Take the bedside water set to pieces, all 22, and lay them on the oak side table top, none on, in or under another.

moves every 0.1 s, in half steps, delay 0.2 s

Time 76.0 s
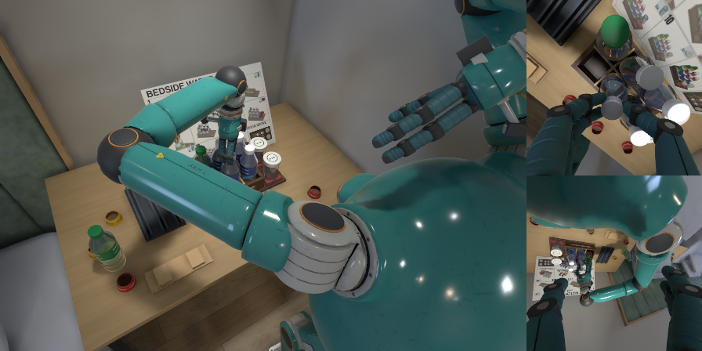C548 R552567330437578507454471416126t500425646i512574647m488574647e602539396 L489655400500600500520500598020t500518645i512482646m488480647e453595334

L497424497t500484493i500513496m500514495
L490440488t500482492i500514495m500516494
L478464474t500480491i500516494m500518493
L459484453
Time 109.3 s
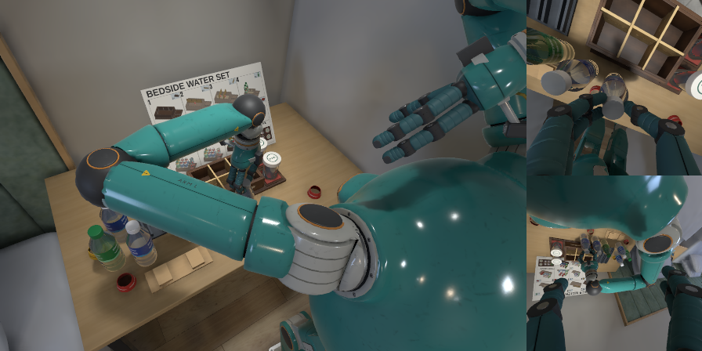C548 R552567330437578507454471416126t500425646i512574647m488574647e602539396 L501658377500600500556500583023t500521645i512482647m488480647e448596323

L492454509501506501500t500506500i500493500m500494500
L481474518500512500500t500501501i500499501m500501500
L466498534500520500500i500499501m500501500
L453518547500526500500t500497500i500504500m500505500
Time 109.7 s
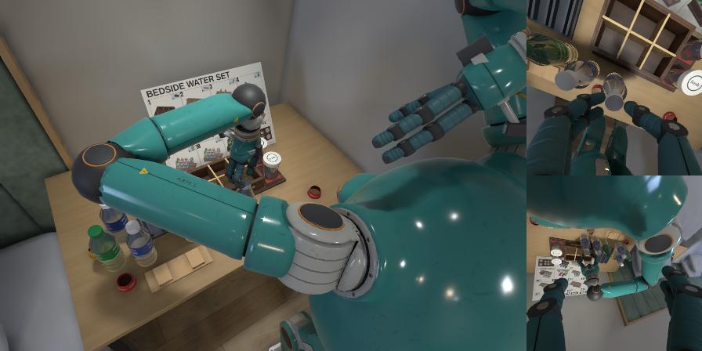C548 R552567329437578507454471416126t500425646i512574647m488574647e602539396 L500651377500600500558500582028t500523645i512479646m488477647e448592323

L448538552500530500500t500495500i500505500m500505500
L448552555501532501500t500497499i500503499m500502499
L455566548501528501500t500490497i500508498m500507498
L461574538501524501500t500498500i500502500m500502500e506530517
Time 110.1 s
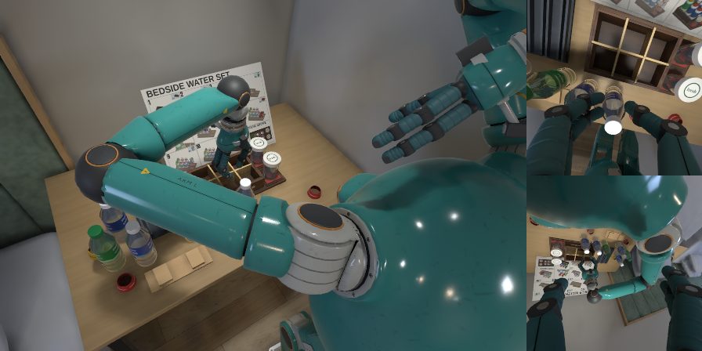C548 R552567330437578507454471416126t500425646i512574647m488574647e602539396 L491654386501600500571500570025t500522645i512480647m488480647e449595324

L474570525501516501500t500494498i500505499m500505499
L485562516501508501500t500503502i500498501m500498501
L493546507501504501500m500498501
L499530501i500497501
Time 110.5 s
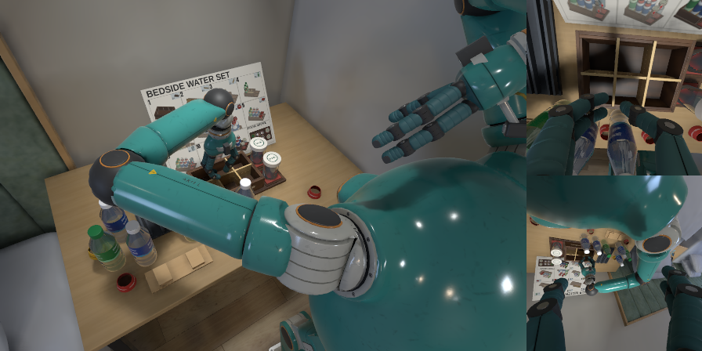C548 R552567330437578507454471416126t500425646i512574647m488574647e602539396 L482669395500600500583500556015t500516644i512484646m488484646e450602328

L500516500
L500506500
hold
hold
